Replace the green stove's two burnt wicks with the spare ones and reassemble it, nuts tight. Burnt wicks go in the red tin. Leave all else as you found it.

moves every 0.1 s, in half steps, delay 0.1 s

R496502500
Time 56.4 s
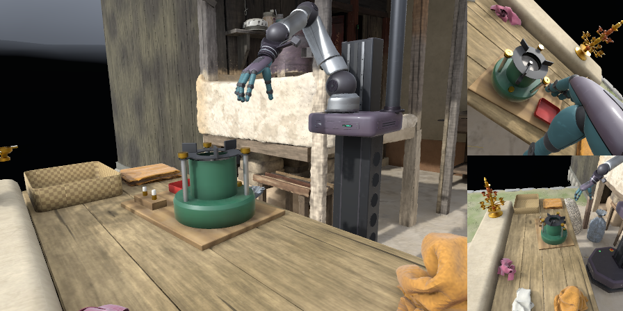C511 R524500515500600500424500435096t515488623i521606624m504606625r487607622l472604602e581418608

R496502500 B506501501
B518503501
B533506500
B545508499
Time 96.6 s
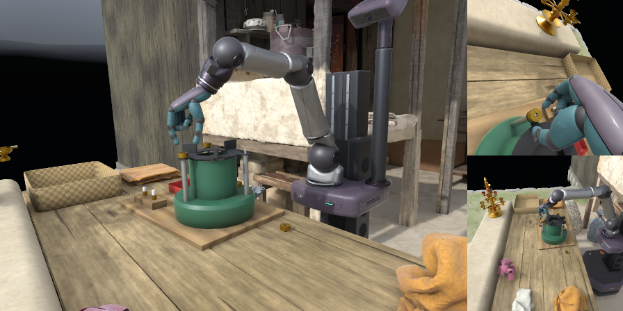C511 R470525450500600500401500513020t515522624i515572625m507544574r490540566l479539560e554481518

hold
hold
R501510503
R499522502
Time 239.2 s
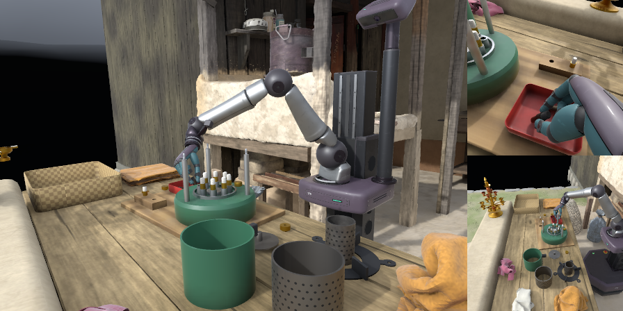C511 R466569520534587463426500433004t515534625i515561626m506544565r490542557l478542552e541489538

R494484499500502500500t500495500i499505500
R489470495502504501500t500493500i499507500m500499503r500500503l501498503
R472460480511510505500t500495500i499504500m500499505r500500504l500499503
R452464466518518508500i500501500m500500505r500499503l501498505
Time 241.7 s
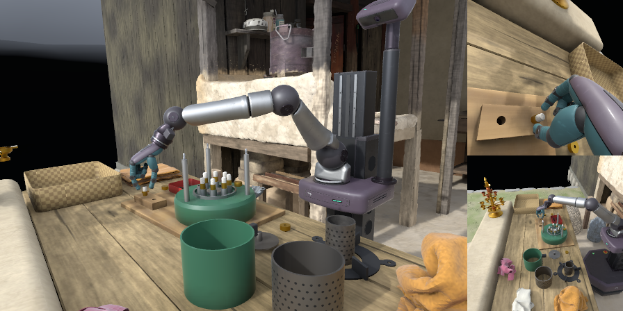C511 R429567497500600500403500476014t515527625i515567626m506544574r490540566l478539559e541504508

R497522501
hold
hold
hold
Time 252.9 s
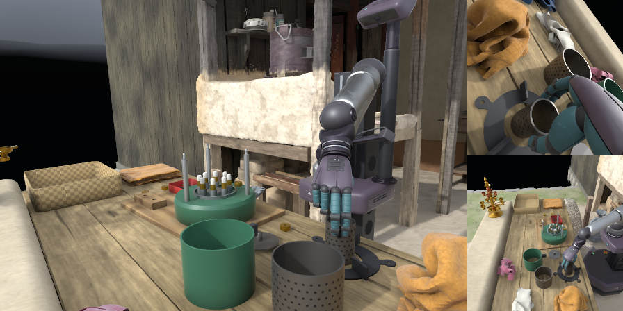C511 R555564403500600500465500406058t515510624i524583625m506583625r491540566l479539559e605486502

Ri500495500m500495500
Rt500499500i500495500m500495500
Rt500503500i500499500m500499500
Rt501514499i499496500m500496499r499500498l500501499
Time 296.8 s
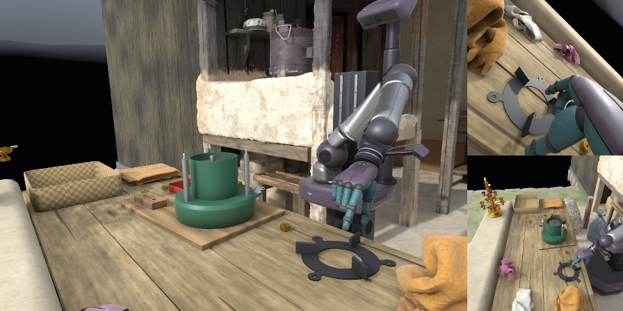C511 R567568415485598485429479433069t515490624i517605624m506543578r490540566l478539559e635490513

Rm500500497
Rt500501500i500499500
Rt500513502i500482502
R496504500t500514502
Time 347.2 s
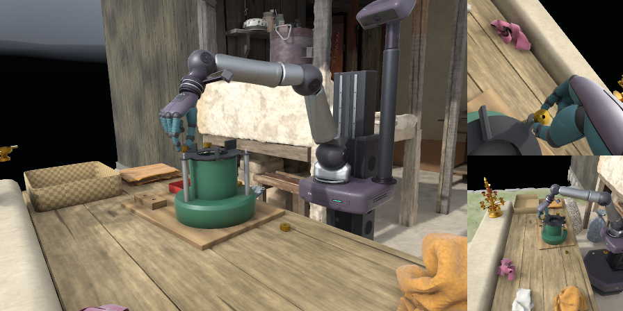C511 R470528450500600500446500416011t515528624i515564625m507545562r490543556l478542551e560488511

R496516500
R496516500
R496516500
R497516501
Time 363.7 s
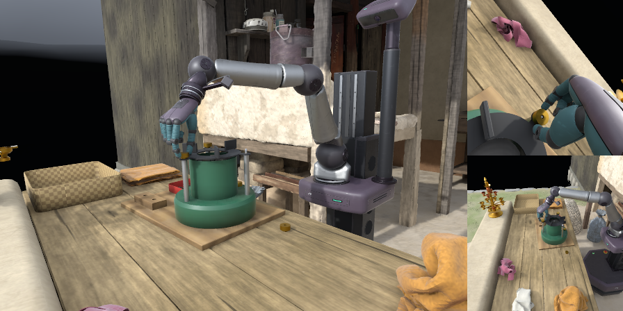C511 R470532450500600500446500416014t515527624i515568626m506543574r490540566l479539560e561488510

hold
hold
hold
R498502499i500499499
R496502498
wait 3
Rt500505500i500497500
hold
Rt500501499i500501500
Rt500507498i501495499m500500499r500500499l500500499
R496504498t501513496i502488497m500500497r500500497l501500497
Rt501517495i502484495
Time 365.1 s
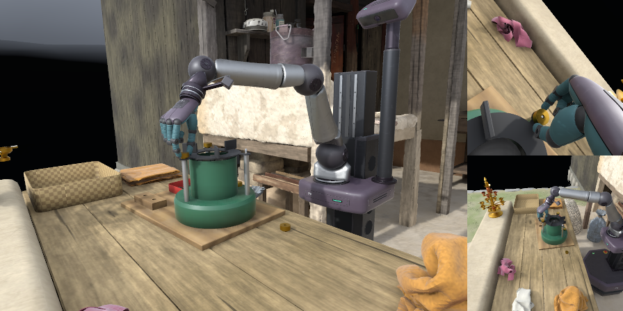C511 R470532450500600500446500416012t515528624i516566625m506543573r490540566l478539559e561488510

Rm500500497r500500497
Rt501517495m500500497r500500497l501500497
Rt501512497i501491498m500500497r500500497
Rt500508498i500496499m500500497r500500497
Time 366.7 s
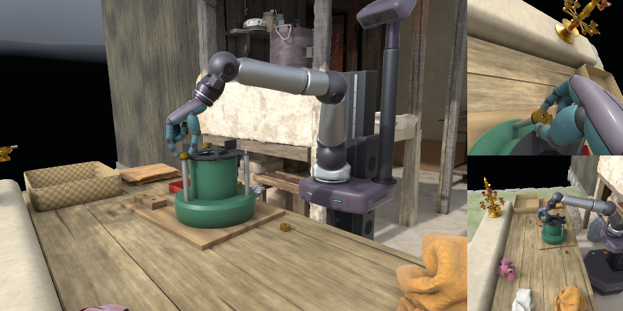C511 R470532450500600499400500497010t513529624i516565625m507545563r490543556l478542551e574496493

Rt506515496i501487496
Rt507516495i502486495
hold
R496502500501506498500i501486495
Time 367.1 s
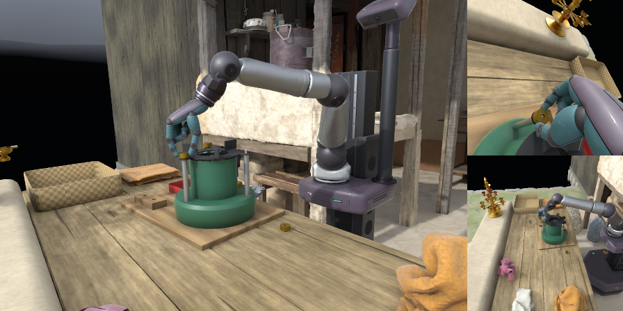C511 R470532450500600500400500501010t513530624i517565625m507545563r490543556l478542551e574497492

R496502498501526498500
R496502498500550500500
R498502499500566500500
R497502501500568500500
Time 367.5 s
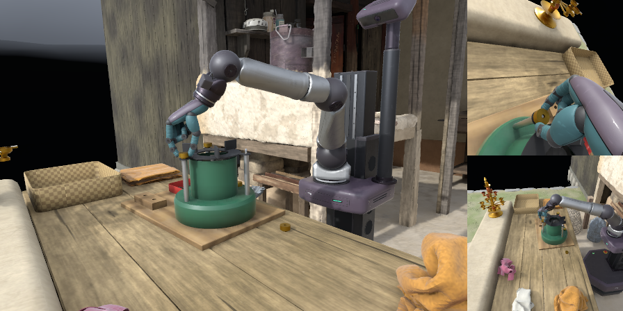C511 R470532450500600500403500524010t512530624i515565625m507545563r490543556l478542551e571502488

R497502501500550500500t509515496i502486496
hold
hold
hold
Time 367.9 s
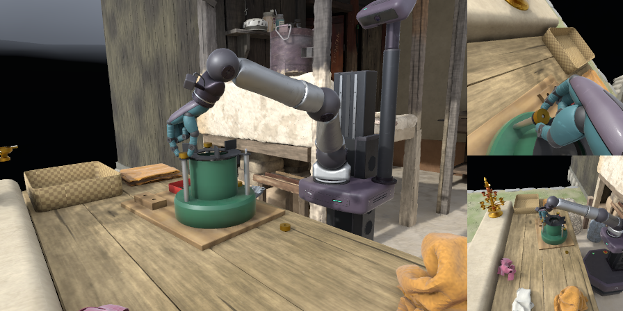C511 R470532450499600500410500544010t512530624i516565625m507545563r490543556l478542551e566507487

Rt511516496
Rt509512497i501489497
R497500501t503504499i500496499
Rt500499500i500501500
Rt500497500i500503500
R497498501t500496500i500504500
R498482499
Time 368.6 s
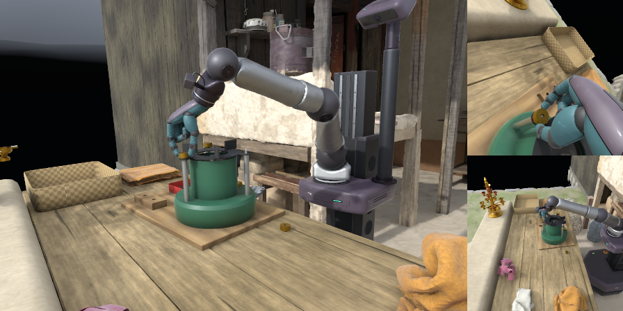C511 R470531450500600500410500544015t511527624i516568625m507545563r490543556l478542551e566507487

R503464499500498500500t501496500m500500501r500500501l500500501
R524448496500486500500t502497500i499500500m500499505r500498504l500498504
R545444493500474500500t503497500i499501500m500500506r500499503l500499503
R567454489501464498500m500500506r500498506l501498505e591452509
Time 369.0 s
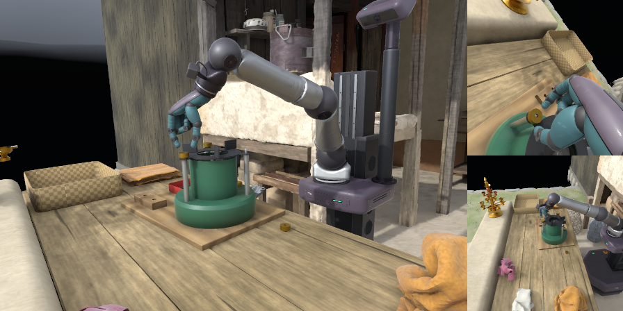C511 R474523449499600500408500538019t513523624i515570625m507544567r490541559l478540554e568503489

R576472489501460498500m500500506l500500503
R580490489500458500500m500499505r500500504l500500503
R580502489500456500500r500500502l500500502
R580514489500456500500r500500502
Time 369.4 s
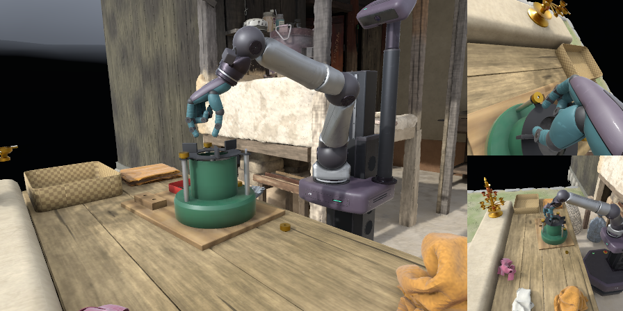C511 R488520447500600499401500514020t514522624i515571625m507544573r490541564l478540558e586494492

R580522489501456498500r500500502l501500501
R583530488501456498500r500500502l501500501
R581536487500456500500
R581544487500456500500l500499501
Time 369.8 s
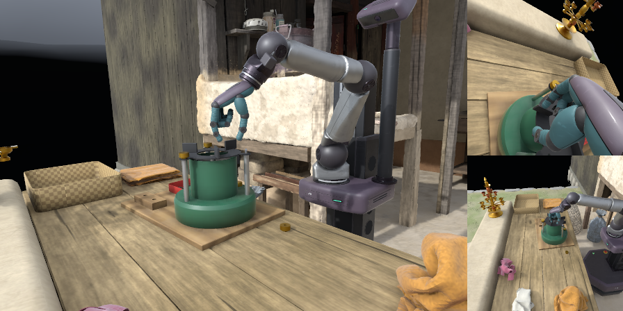C511 R503524445500600500401500486020t514522624i515571625m507544574r490540566l479540559e600486502

R581554487500458500500
R581566487500458500500
R580578489500458500500e541476559
R576590489501460498500
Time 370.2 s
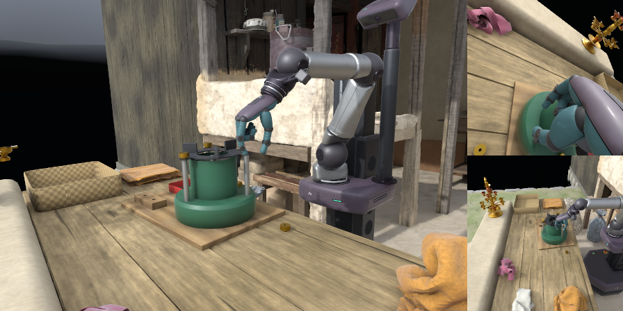C511 R518534443500600500408499461020t514522624i515571625m507544574r490540566l478539560e608480513

R569600490501462498500
R557610491501468498500
R545618493500474500500
R534622494500480500500
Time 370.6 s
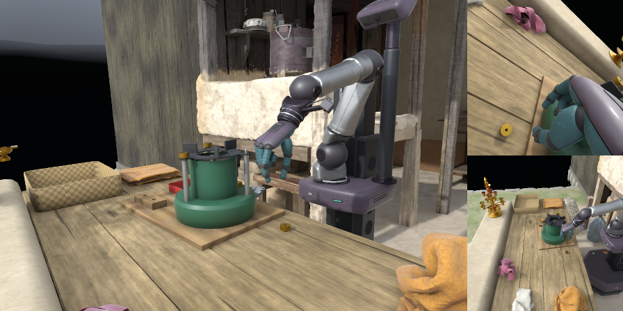C511 R529553441500600500418500443020t514522624i515571625m507544574r490540566l478539560e610478518

R524620496498486499500
R512602499
R504578500
R500546500500498500500
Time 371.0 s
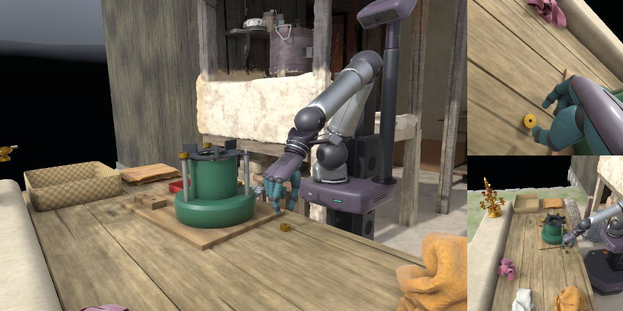C511 R533571440500600500422500438020t514522624i515571625m507544574r490540566l478539560e608479514

hold
hold
hold
R496514500
R496524498
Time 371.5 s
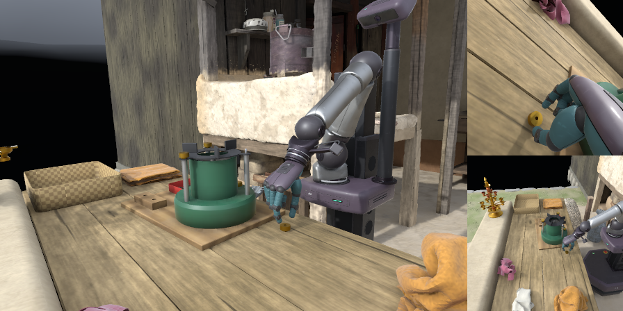C511 R533574440500600500422500438020t514522624i515571625m507544574r490540566l478539560e607480513

R496534498
R496532498
R497522501
R497512501
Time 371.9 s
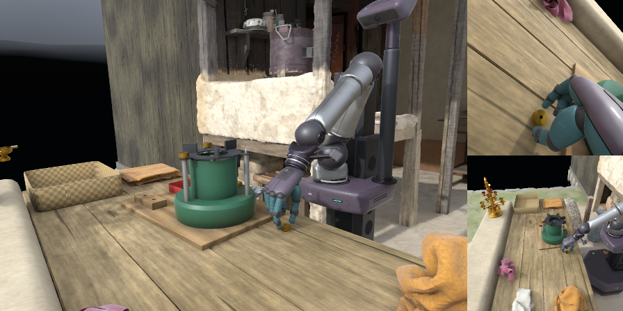C511 R533579440500600500422500437020t514522624i515571625m507544574r490540566l478539560e606481511

hold
hold
hold
Rt501504500i500496500
R496504500
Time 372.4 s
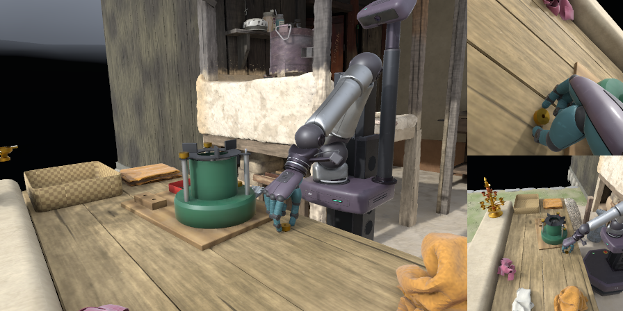C511 R533579440500600500422500438019t514523624i515570625m507544574r490540566l478539560e606481511

hold
Rt500503500i500496500
R498504499
Rt500502500i500496500
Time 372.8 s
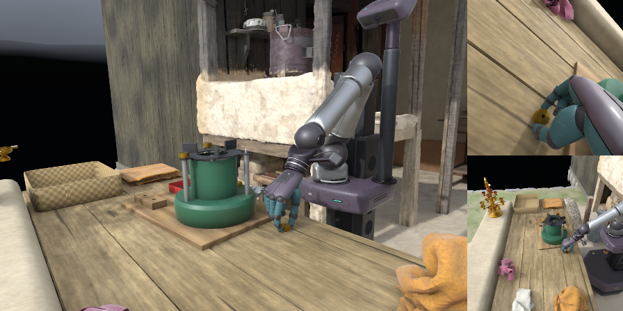C511 R532580440500600500422500438012t515527624i515566625m507544574r490540566l478539560e606481511

Rt500503500i500501500
Rt500501500i500498499
Rt501505499i501494498m500500499r500500498l501501499
Rt501508498i501489497m500500497r500500497l501500497
Rt501509498l501500497
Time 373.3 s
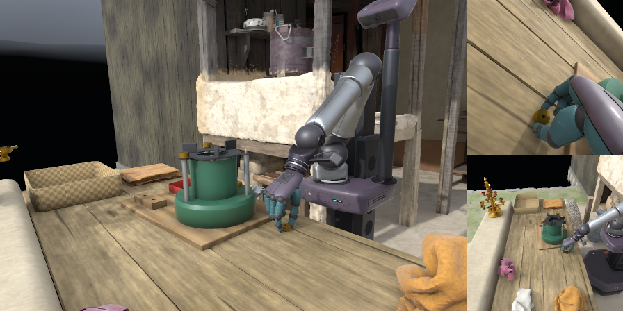C511 R533580440500600500422500438011t515528624i516565625m507544573r490540565l479539559e606481511

Ri501490498m500500497r500500497l501500497
Rt501510498m500500497r500500497l501500497
Rm500500497r500500497
Rm500500497r500500497l500500498
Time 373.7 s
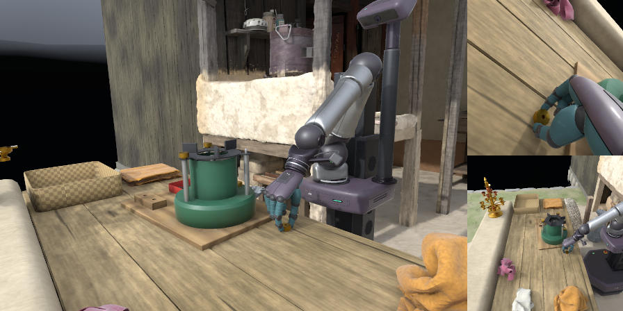C511 R533580440500600500422500438010t515528624i515564625m507544569r490540561l479539555e606481511

hold
Rm500500497r500501497l500501498
R497500501
R497484501m500500497l500501498
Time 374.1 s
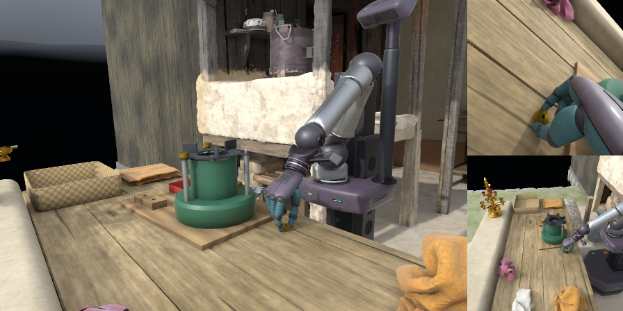C511 R533580440500600500422500438010t515529624i515564625m507544565r490541558l479540552e606481511

R496462500t500510497m500501498r499501498l500501499
R492432503e522490528
R489408506500496500500e518484542
R484392510500492500500m500500499r500502499l500501499
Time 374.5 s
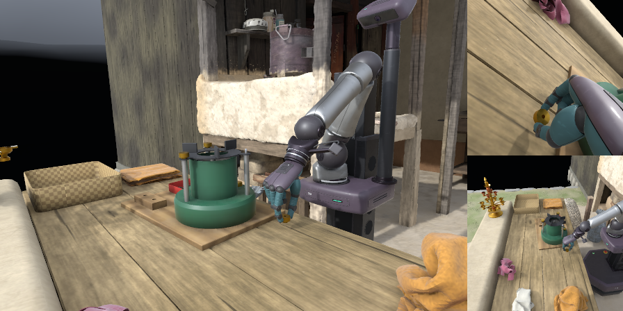C511 R532569441500600500422500437011t515529624i515564625m507545563r490542556l479541551e608479515

R477386516500490500500
R469386523501486498500
R462388529501482498500
R453392533500476500500
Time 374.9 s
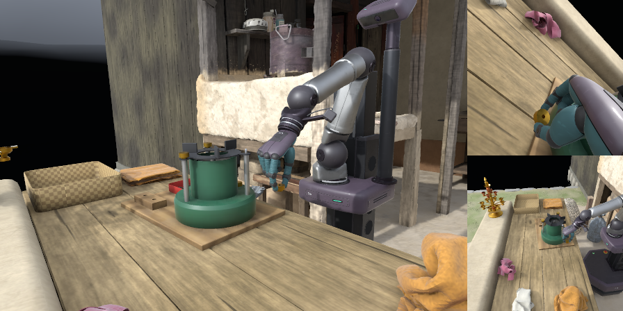C511 R528549444500600500428500431011t515529624i515564625m507545562r490543556l478542550e604474527

R449398538500472500500
R441404545500468500500
R435412549500466500500
R432430550500464500500
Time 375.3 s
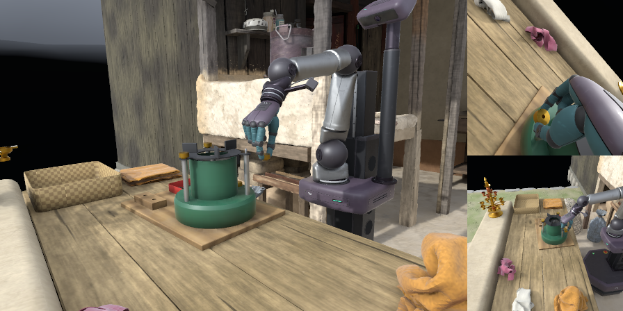C511 R519531452500600500441500419011t515529624i515564625m507545562r490543556l478542550e597472534

R436452547500466500500
R453486535501474498500
R470512521501484498500
R485520508
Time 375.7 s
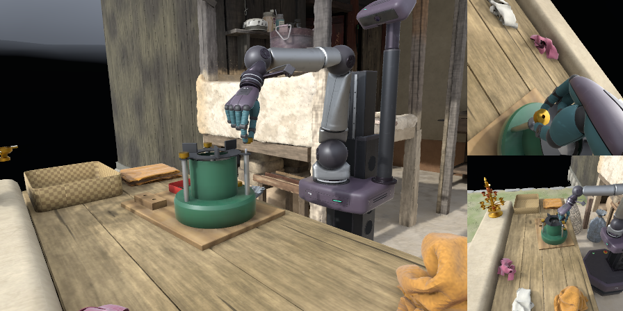C511 R511525458500600500455500411011t515529624i515564625m507545562r490543556l478542550e593472533

hold
R495506502
hold
hold
hold
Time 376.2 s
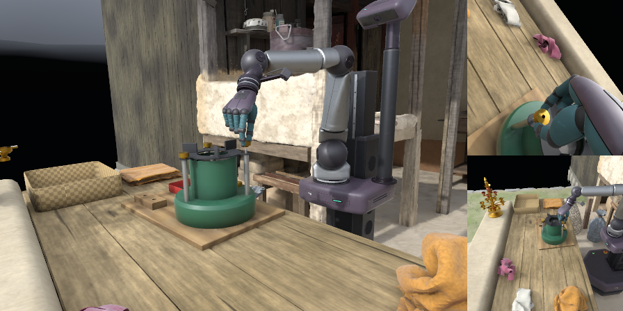C511 R510527459501600500457500410011t515529624i515564625m507545562r490543556l478542550e592472532

hold
R495504497
R495508497
R494512499
R496514500
R497516501
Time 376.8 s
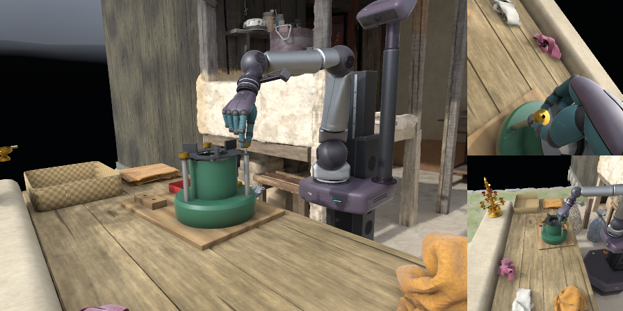C511 R510529459501600500457500410011t515529624i515564625m507545562r490543556l478542550e591472531

R498516499
R497516501
R496512500
hold
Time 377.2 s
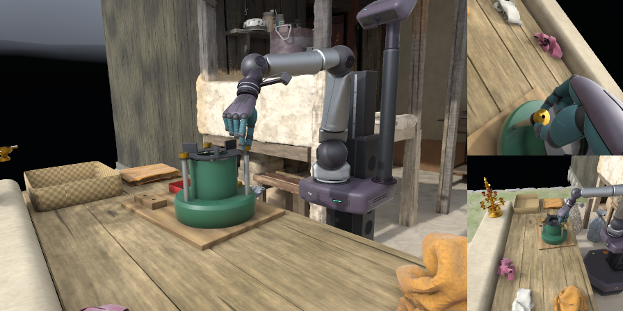C511 R510531459501600500457501410011t515529624i515564625m507545562r490543556l478542550e591472531

hold
Rt501506499i501494499
R496502500t500501500i500499500
Rt500498500i500502500
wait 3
R493502510
R492500521
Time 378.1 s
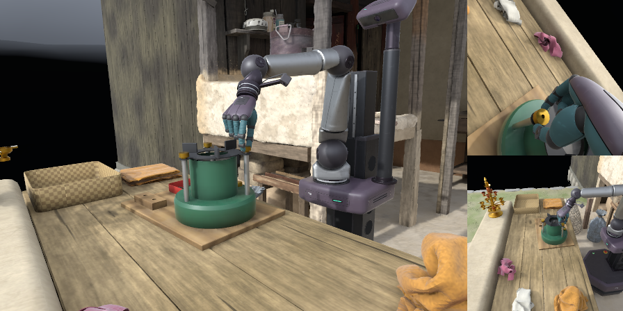C511 R510531459501600500457500410014t515526624i515566625m507545562r490543556l478542550e591472531

R488500534t500501500
R486502535e507494519
R476504500500500500500i501494499e499504479
R470504460i501491499e490514447
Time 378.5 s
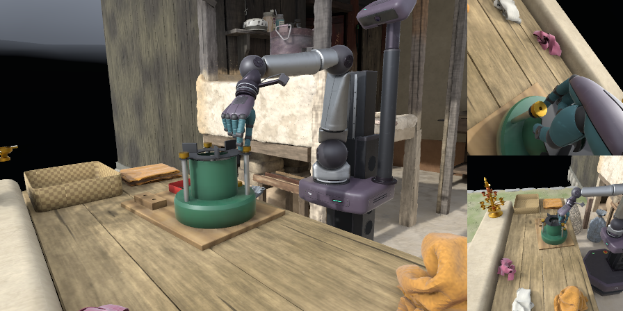C511 R508531464500600500457500410016t515527624i514572626m507545562r490543556l478542550e591472532

R484504453i501492499e495512458
R507504475i500499500m500499504r500499502l500499501
R526500492i500503500m500499506
R532502488l500499501
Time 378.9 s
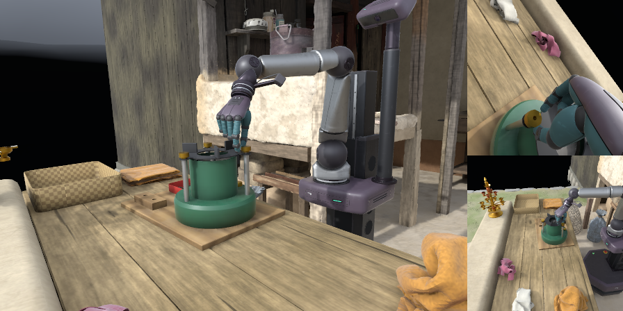C511 R507531458500600500457500410014t512525624i515564625m507544564r490542557l478541551e591473528

R526502472t505502500r500500502l500500501
R520504467t506504500l501500501
R522504499t506507499l501500501
R523502541t503509499r500500502l500500502
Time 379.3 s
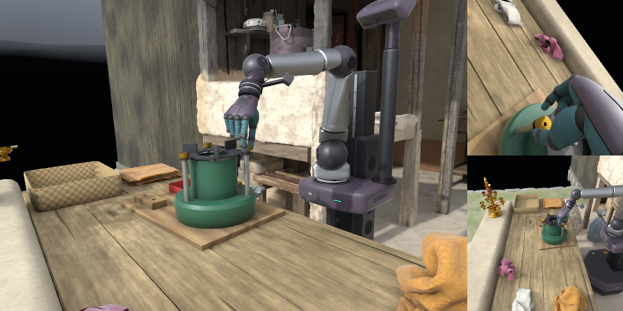C511 R512531455500600500457500410019t515522625i515567625m507544568r490542559l478541552e593473530

R506500549
R484502525t499500500m499500502r500500502
R468504507t498498500r500500502l500500502
R462504511i499499500m500500504
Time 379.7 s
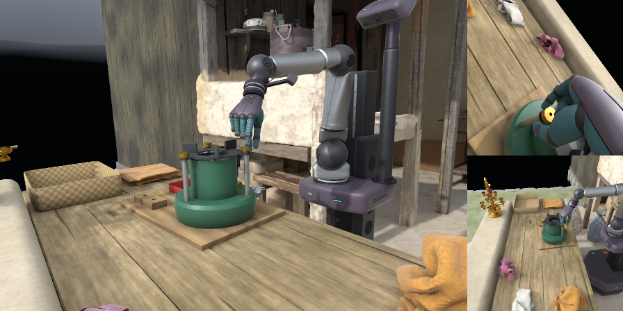C511 R513531460500600500457500410012t517528624i516568625m506544569r490542561l478541554e593472534

R464504530m500500502r500500502
R471504533500500500500i499495499m500500502l501500501
R471502500r500499501
R471502458i500491499r500499501l500500501
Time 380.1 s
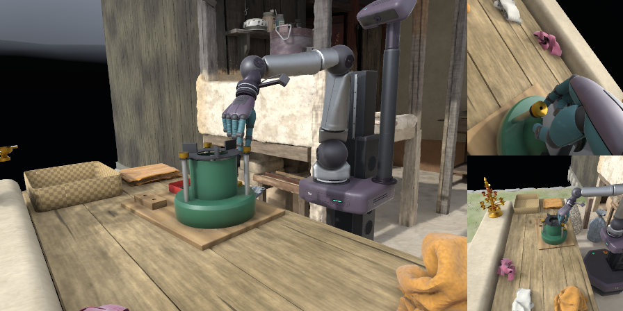C511 R508531464500600500457500410016t515527624i514572626m506544572r490542563l478541556e591472533

R485504451i501493499l500499501
R506504474i500499500m500500501r500499501
R524502491i500502500r500499501l500500501e521494516
R532502488r500499501l501500501
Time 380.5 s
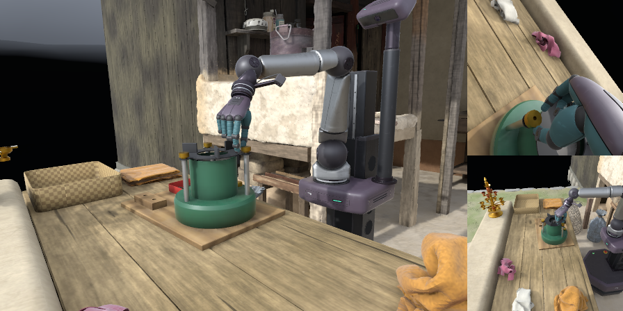C511 R507531458500600500457500410015t512525624i515565625m506543573r490541564l478540557e591473528

R526502472t504502500r500500501
R520504467t506505500
R520504500l500499501
R523504541t504509499
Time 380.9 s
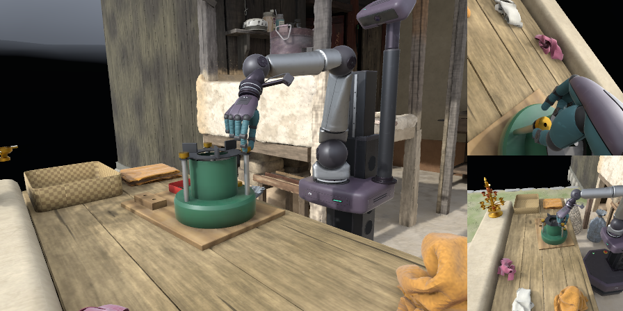C511 R512531454500600500457500410019t516521625i515567625m506543573r490540565l479540558e593473529

R508500550t501505499
R485502526t499500500m500500501
R468504507t498498500r500500501
R459504512
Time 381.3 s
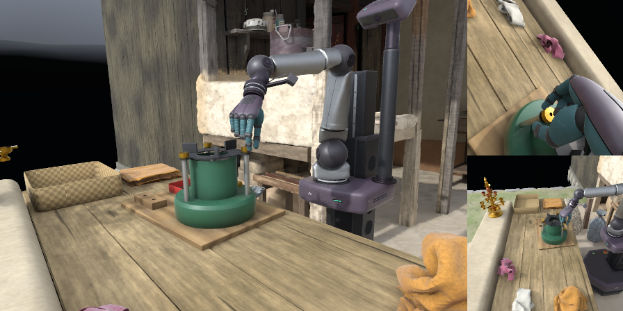C511 R513531460500600499457500409013t517528624i516568625m506543574r490540565l479539559e593472534

R464504530i499498500
R472502536
R472502498t499500500i500493499
R469502457i501491499
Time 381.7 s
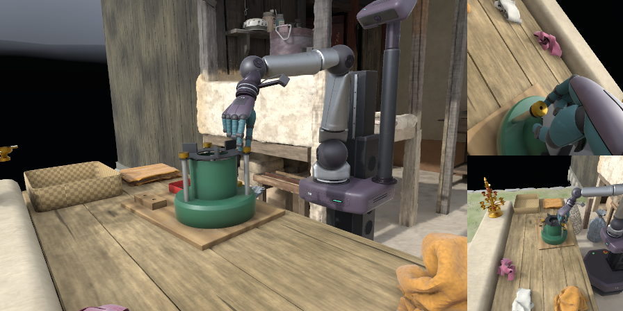C511 R508531464500600500457500410017t516526624i514573626m506543574r490540566l479539559e592472533

R485504451i501492499e496514452
R507504475i500499500
R524502491i500502500l500500501
R529502489t503502500
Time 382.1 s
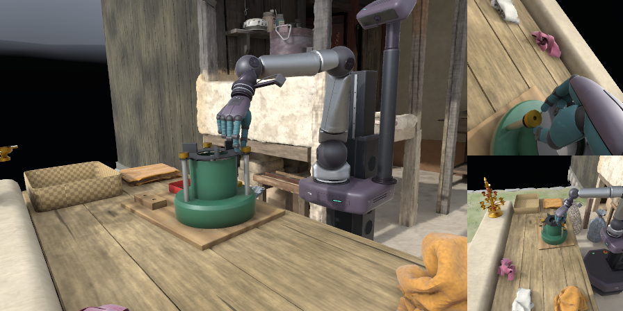C511 R507531458500600500457500410014t512525624i515565625m506543574r490540566l479539559e591473527

R526504472t505502500
R520504467t506504500
R522502499t506507500
R523502541t504509499
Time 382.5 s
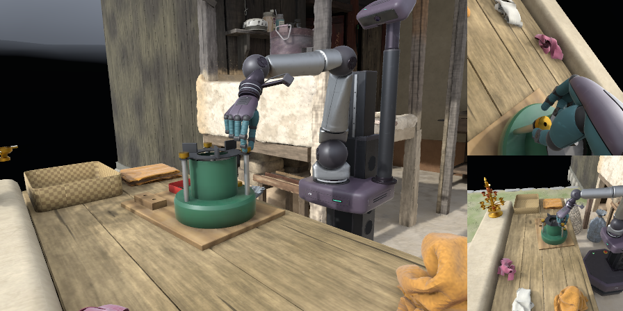C511 R512531455500600500457500410019t516521625i515567625m506544574r490540566l478539560e593473529

R508502550t501505499
R485502526t498500500
R468504507
R459504512t498498500
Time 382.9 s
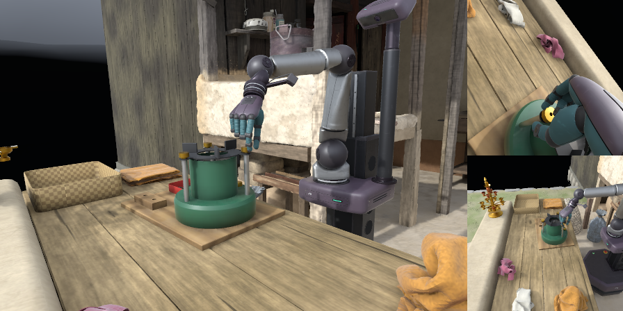C511 R514531460500600499458500409013t517528624i516568625m506544574r490540566l478539560e594472534

R462504529
R471504533i499496499
R472502498i499493499
R471502458i500491499
